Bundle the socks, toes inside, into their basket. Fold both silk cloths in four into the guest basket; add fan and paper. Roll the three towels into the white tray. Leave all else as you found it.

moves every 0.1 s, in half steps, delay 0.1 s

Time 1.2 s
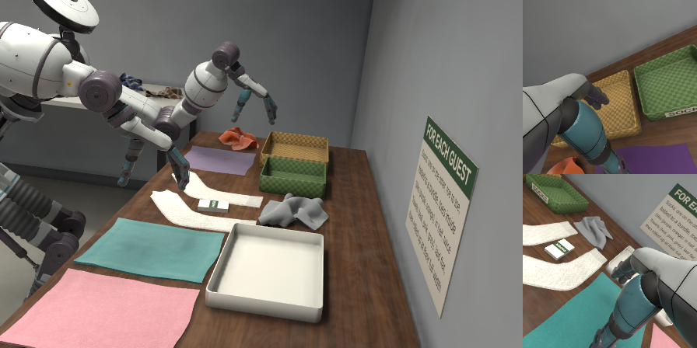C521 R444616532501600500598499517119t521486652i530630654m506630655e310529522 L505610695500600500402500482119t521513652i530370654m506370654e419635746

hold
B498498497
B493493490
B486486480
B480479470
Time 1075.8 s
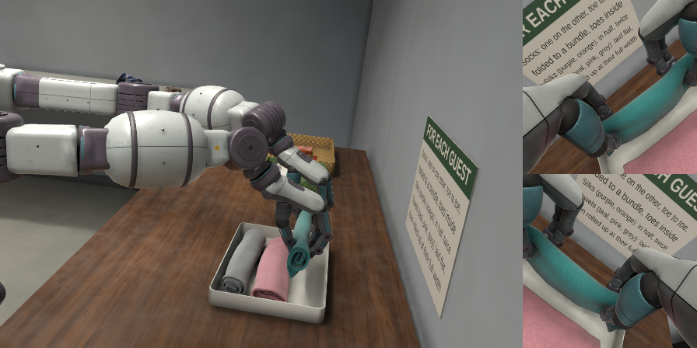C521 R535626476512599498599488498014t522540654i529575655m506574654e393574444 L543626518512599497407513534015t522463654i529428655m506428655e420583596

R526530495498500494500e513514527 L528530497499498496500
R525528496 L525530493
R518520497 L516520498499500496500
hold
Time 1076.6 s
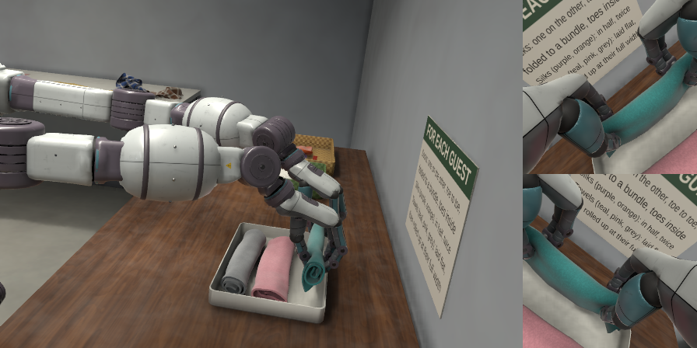C521 R543632475515599497599485498014t522540654i530576655m506574654e397578452 L550632516515599497407516533015t522463654i529428655m506428655e419586585

hold
hold
R499500498499500498500 L500500500502500499500
R499506498498500491500 L501506502500500493500
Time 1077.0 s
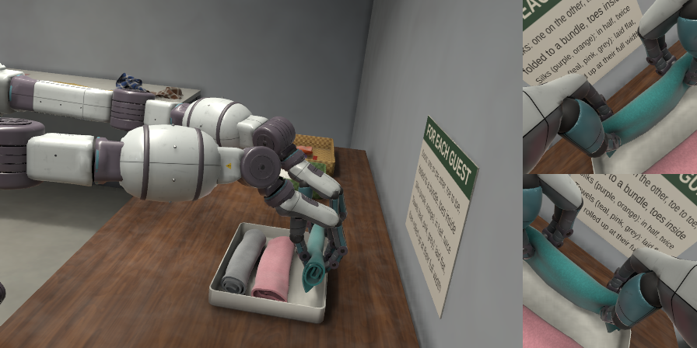C521 R543632475515599497599485498014t522540654i530576655m506574654e397578452 L550633516515599497407516534015t522463654i529428655m506428655e419586585

R499514498498500484500 L500514500498500484500
R499520498497500482500 L500520503495498481500
R500520503497500482500 L498520501495500481500e504516555
R498520501498500484500 L498518501496500485500
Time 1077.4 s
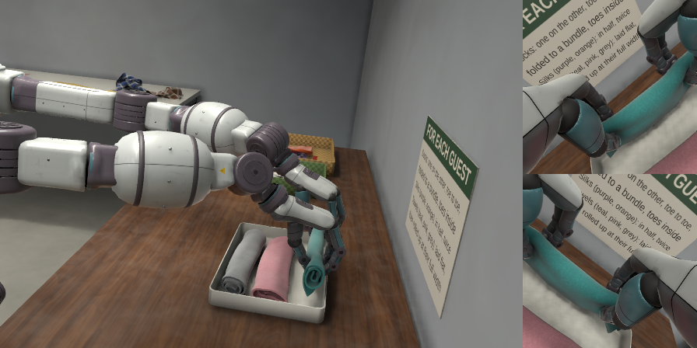C521 R543635475525597495597475498014t522540654i530576655m506574654e394579445 L551635516526597495409526532015t522463654i529428655m506428655e420590595

R496518501499500486500 L496518501499502488500
R496518498499500488500 L496516498498500491500
R497516500498500491500 L497516500498500491500
R494514502 L493514500
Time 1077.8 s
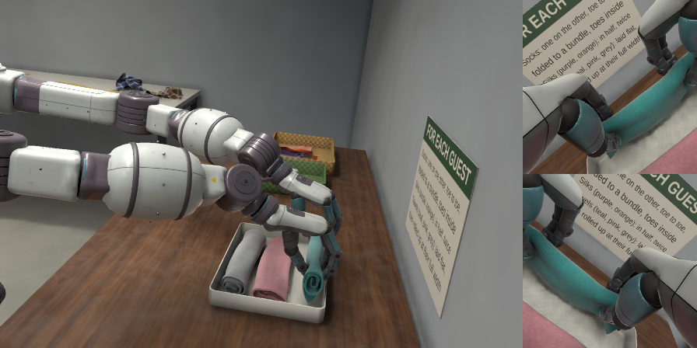C521 R543638475534594493594466498014t522541654i530576655m506574654e392581441 L550639516533594494411533532015t522463654i529428655m506428655e419592600

R491510502500500500500e497496492 L491512504
R487508503 L488508504500500503500
R488508501502500503500 L488510501
R488508501502500506500 L488508501501500504500
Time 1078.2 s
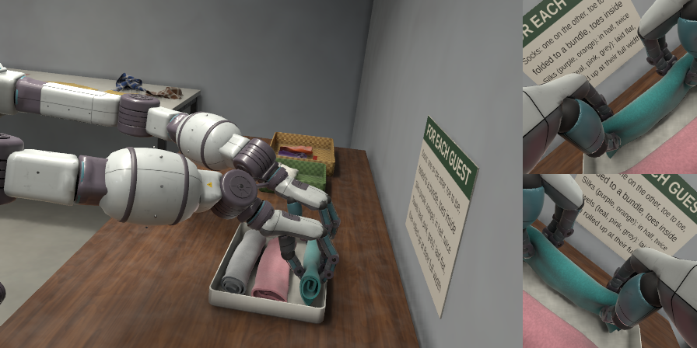C521 R541640475535594493594465498014t522541654i530576655m506574654e391581439 L549641517535594494412535532014t522463654i529428655m506428655e419593603

R490508503500498507500 L488510501500500507500
R490508503500498507500 L490508503502500509500
R490508503500500507500 L490508503500502507500
R493504500 L493504500501502504500
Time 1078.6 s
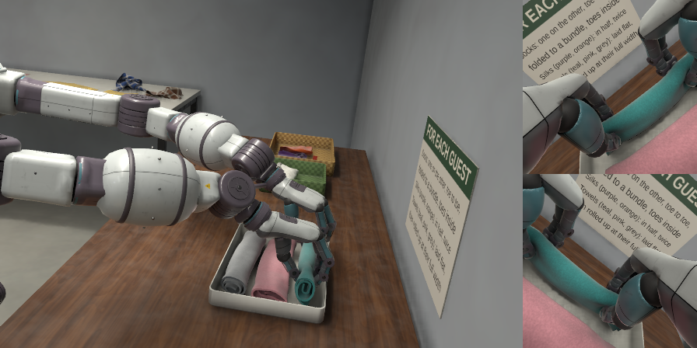C521 R539643476530595494595470499014t522540654i530576655m506574654e391581439 L546643517530595495410530533015t522463654i529428655m506428655e419594604

R497500500501500502500 L498502501
R500500500
hold
hold
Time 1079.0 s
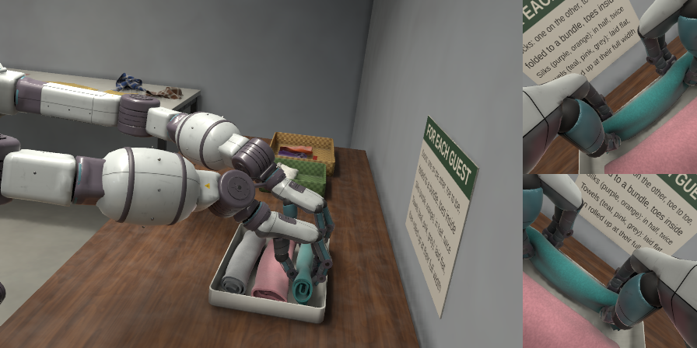C521 R538643476529596495596471498014t522540654i530576655m506574654e391581438 L545643517529596494410529533015t522463654i529428655m506428655e419594604

hold
R496502501501500504500 L496502501501500504500
R493506500502500509500 L493506500500500507500
R491508502502500509500 L491508502502500509500
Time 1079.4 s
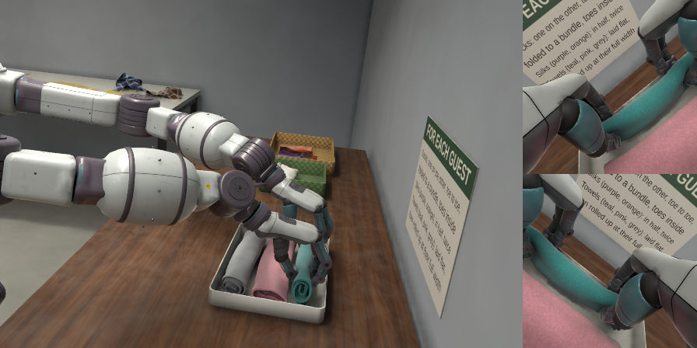C521 R537643476526596495596474498014t522540654i530575655m506574654e391581439 L545644517526596495410527533015t522463654i529428655m506428655e419594604

R491510502500500510500 L491510502503500510500
R493512500501500512500 L493512500503498513500
R494512499503500513500 L494512499503500513500
R499510498503500513500 L500510500503500513500
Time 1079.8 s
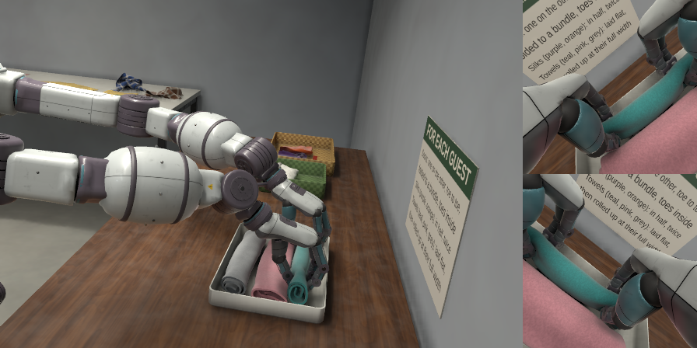C521 R535646476519598496598481498014t522540654i530575655m506574654e392582441 L543646517518598496408519533015t522463654i529428655m506429655e419594600

R503506500501500512500 L503506500503500510500
R503504500
hold
L500500503
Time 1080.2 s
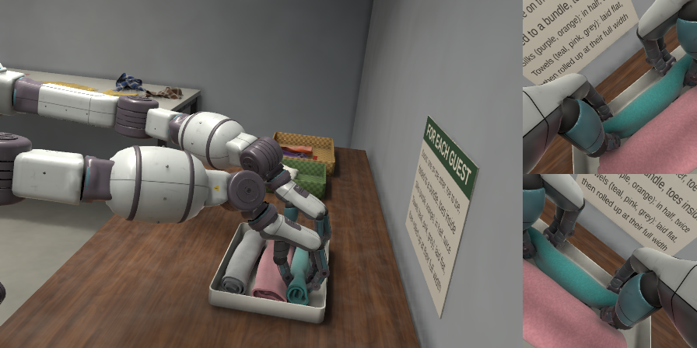C521 R535647477514599497599486498014t522540654i530575655m506574654e393582444 L543647517514599497407514534015t522463654i529428655m506429655e419593597

hold
hold
R500500500t499497500i500503500m500503501 L500500500t499501499i500497500m500496500
R497496500t499490500i500511500m500512501 L498498501t499508499i500487500m500486500
Rt499485500i500516500m500516500 L498496501t499512499i500481500m500482500e501490504
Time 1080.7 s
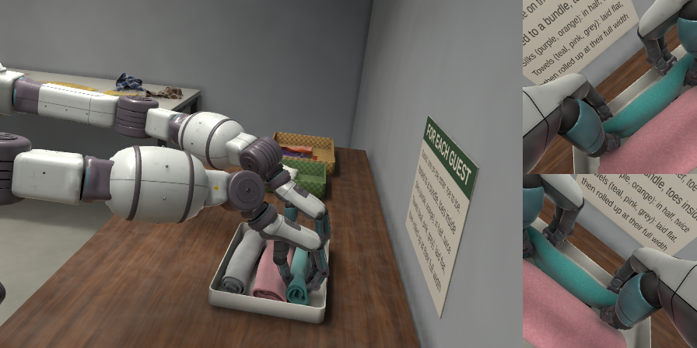C521 R535647476514599497599486498015t522540654i530576655m506575654e393582444 L543647518514599497407514534016t522464654i529428655m506428655e419593597

R497496500t500486499i500514499m500515499 L498494501t500512500i500482500m500484500
R498496501t500491499m500508499 L499494498t500507500i500490500
Ri500503500 L499496498i500497500m500496500
R500496500t500499500e501490502
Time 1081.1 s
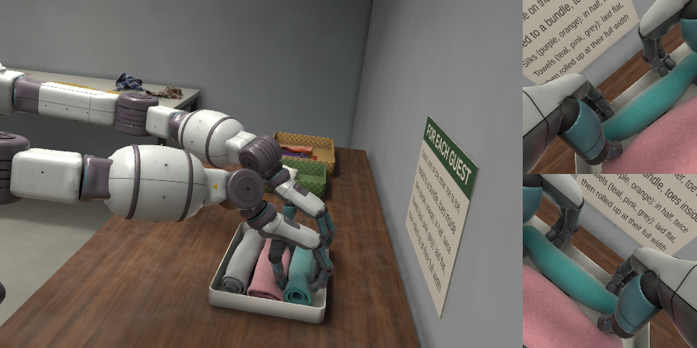C521 R535646476514599497599486498048t521524653i530592654m506592654e393582443 L542646518514599498407514534048t521476653i530407655m506409655e419592598

R500496500 L498496501
R498494501 L498496501
R498496501 L498496501
R500496500 L499496498
